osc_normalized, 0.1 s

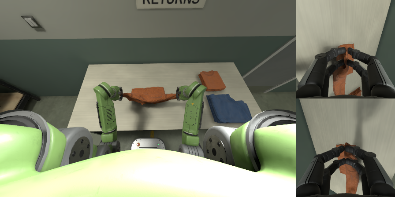R 456 -233 237, 45 0 -89, -89 1 -45, 0, tips 19 -8 144, 18 6 143, -18 4 142, -18 -5 142. L 461 216 227, 45 -1 -89, 89 0 45, 0, tips 18 9 144, 18 -7 143, -18 -8 144, -18 8 143. Base. Head 0 63. Camera 95 0 873, 45 0 -89, 0 -100 0

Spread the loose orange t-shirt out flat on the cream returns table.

[-0.077, 0.005, -0.040, 0.000, 0.034, 0.001, 1.00, 0.000, 0.000, 0.000, 0.000, 0.000, 0.000, 0.000, 0.000, 0.000, 0.000, 0.000, 0.000, -0.077, 0.006, -0.040, 0.000, 0.032, -0.001, 1.00, 0.000, 0.000, 0.000, 0.000, 0.000, 0.000, 0.000, 0.000, 0.000, 0.000, 0.000, 0.000, 0.000, 0.000, 0.000, 0.000, 0.000]
